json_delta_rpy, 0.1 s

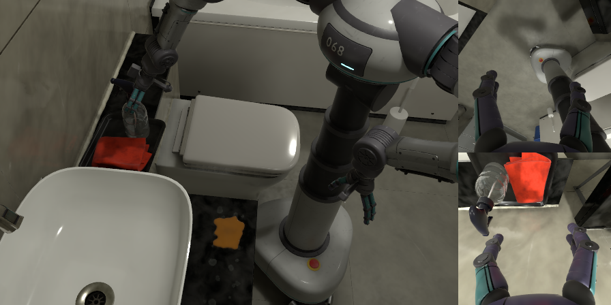R 395 -382 878, 38 -33 -86, 66 76 0, 78, tips 0 -45 96, 8 44 97, -8 44 97. L 220 180 908, 0 0 -100, 0 -100 0, 83, tips 0 50 96, 8 -49 97, -8 -49 97. Camera 723 357 1609, -43 -47 -77, -77 64 4

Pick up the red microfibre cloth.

{"right": {"position": {"x": 0.3, "y": 0.0, "z": -8.2}}, "left": {"position": {"x": 0.4, "y": 0.0, "z": -8.0}}}
